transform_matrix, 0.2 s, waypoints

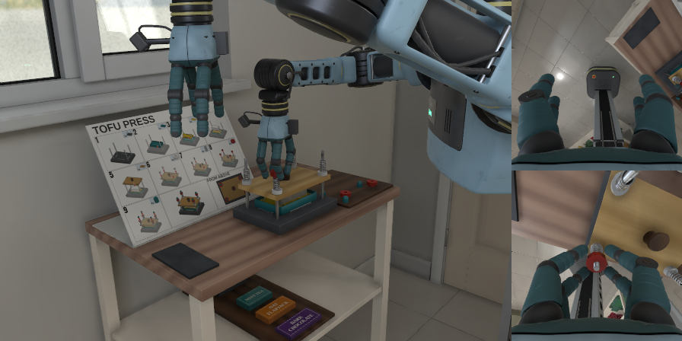R 406 -269 147, 0 0 -100, -35 -94 0, 21, tips 19 -19 131, 19 19 131, -19 19 131, -19 -18 131. L 495 87 347, 0 0 -100, 0 -100 0, 112, tips 19 66 131, 19 -66 131, -19 -66 131, -19 66 131. Base. Camera 335 778 489, 11 -95 -31, -99 -10 -3
right matrix: 0.937 -0.349 -0.001 0.406 -0.349 -0.937 -0.003 -0.269 0.000 0.003 -1.000 0.147; gripper: 0.021; thumb: 0.019 -0.019 0.131; index: 0.019 0.019 0.131; middle: -0.019 0.019 0.131; ring: -0.019 -0.018 0.131
left matrix: 1.000 0.000 -0.002 0.495 0.000 -1.000 0.002 0.087 -0.002 -0.002 -1.000 0.347; gripper: 0.112; thumb: 0.019 0.066 0.131; index: 0.019 -0.066 0.131; middle: -0.019 -0.066 0.131; ring: -0.019 0.066 0.131
base: 0.000 0.000 0.000

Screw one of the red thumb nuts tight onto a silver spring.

right matrix: 0.970 0.244 -0.001 0.406 0.244 -0.970 -0.002 -0.268 -0.001 0.002 -1.000 0.147; index: 0.019 0.018 0.131
left matrix: 1.000 0.000 -0.001 0.495 0.000 -1.000 0.003 0.087 -0.001 -0.003 -1.000 0.347
